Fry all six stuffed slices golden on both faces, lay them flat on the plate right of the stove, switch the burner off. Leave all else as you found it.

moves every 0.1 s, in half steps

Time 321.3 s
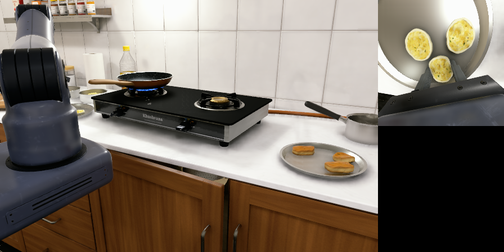C519 R360597554501599514600500497047e390498477

hold
R501494498
R501488498
R501476498
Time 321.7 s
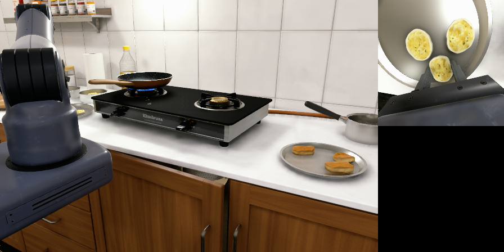C519 R360596554501599514600500497047e390497477

R504466497
R514452499500504500500
R528440499500510500500
R545430501500518500500
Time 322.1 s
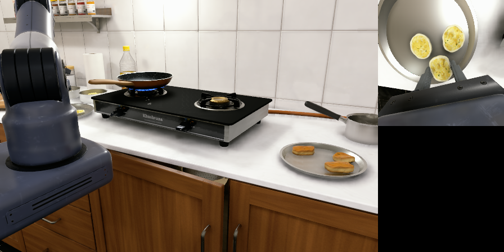C519 R363587555501599514600500494047e392490475

R562426503500526500500
R577424505500532500500
R590426505500536500500
R596430506500538500500
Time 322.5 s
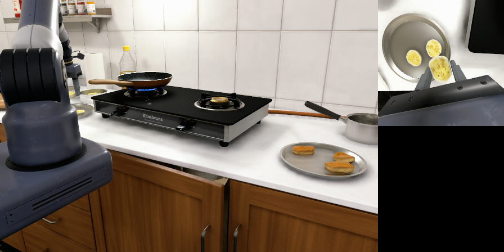C519 R379570556504599514596500471047e401479473

R598432507498540499497
R600436508500542500500
R600440508500542500500
R601444506500542500497
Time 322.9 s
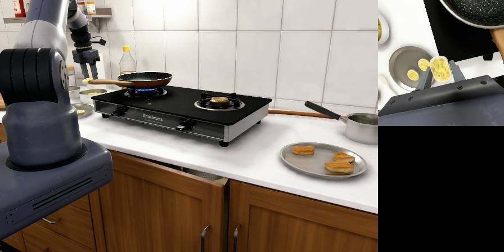C519 R401557559508599512582500443044e411473471

R604452508500542500490
R609462508500544500500
R612474507500546500509
R613488508500546500500
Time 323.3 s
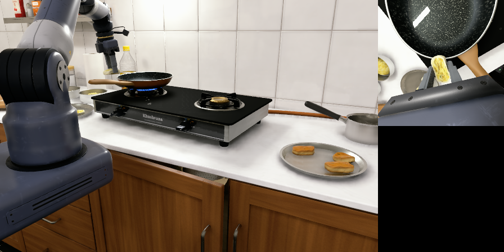C519 R424548561511599508558501419037e422473472

R611500509499546497500
R596508506499540497500
R579508506500532500500
R559504504500524500500
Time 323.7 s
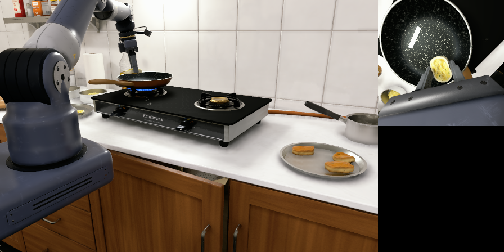C519 R446550563513599504531500405044e431480476

R538504502500516500500
R517502498
hold
hold
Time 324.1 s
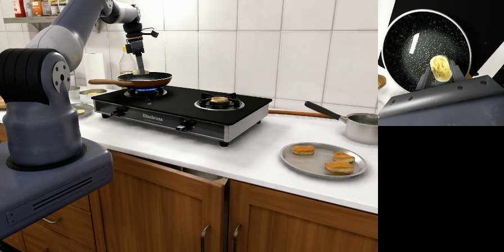C519 R451551564513599503524500403044e434482477

hold
hold
hold
hold
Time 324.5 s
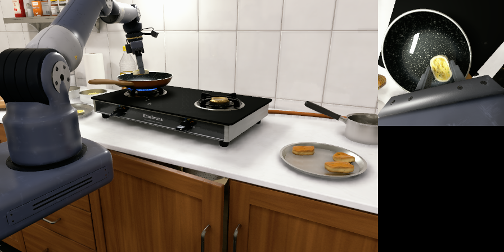C519 R451551564513599503524500403044e434482477

hold
R500506496
R500516496
R502530496
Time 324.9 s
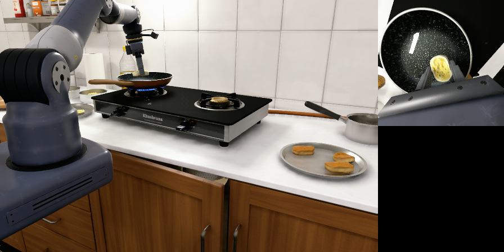C519 R451552563513599503524500403044e434482477

R504542497
R504544497
R502538496
R502528496
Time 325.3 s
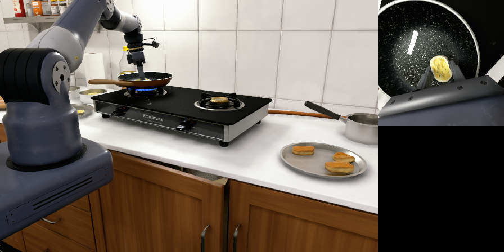C519 R451562563513599503524500403044e434485479

R501516498500500500518
R499506497
R499500497
hold
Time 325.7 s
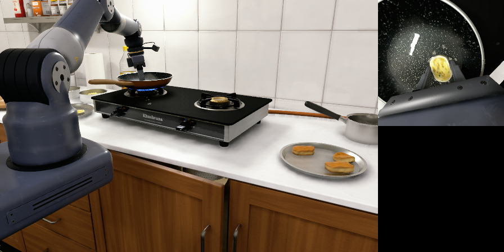C519 R451564563513599503524499403044e434486479

hold
hold
hold
hold
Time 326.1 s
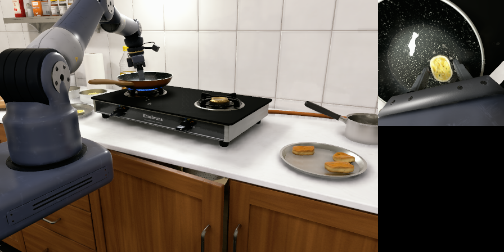C519 R451564563513599503524499403062e434486479

hold
hold
hold
R502488496
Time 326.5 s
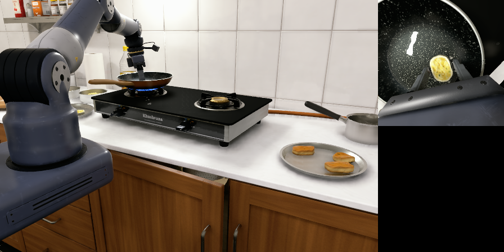C519 R451564563513599503524499403062e434486479

R499476497
R490462497503498499500
R477454497501496498505
R455452499502490496500
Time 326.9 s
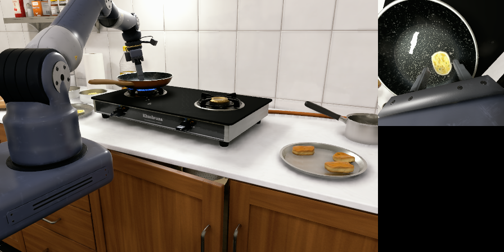C519 R449557563514599504525500403064e433482478

R433456503503484495500
R408468503502480492500
R393486502502476492500
R385504502504474493500
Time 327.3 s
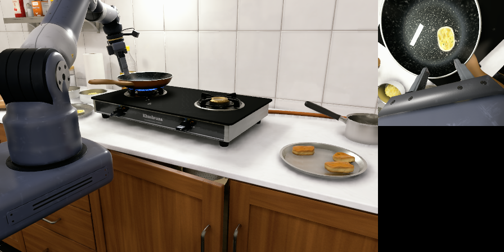C519 R430551565518598508540500408067e422478476

R387518503504474493500
R391534505504474493500
R393548504506476494500
R396558504506476494500
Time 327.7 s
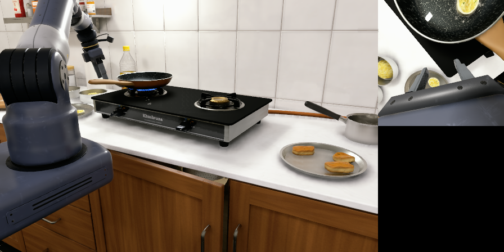C519 R405558566522597515557500418067e409481476

R401564504506478494500
R405568504506478494500
R412572503505480496500
R428570503506484497500
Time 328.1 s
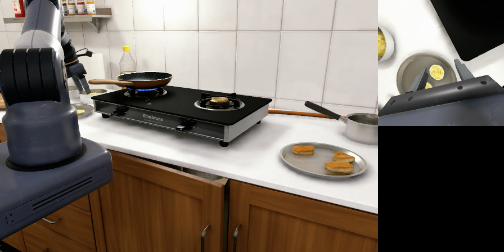C519 R384574567523595522570499428067e397491478

R443564501505486498500
R461546502503490499500
R478528502
R492512498500498500500
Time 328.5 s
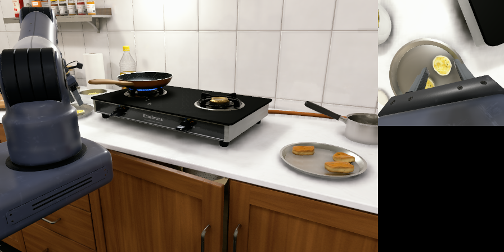C519 R374585568523594525575500433067e392500479

R497502496
hold
hold
hold
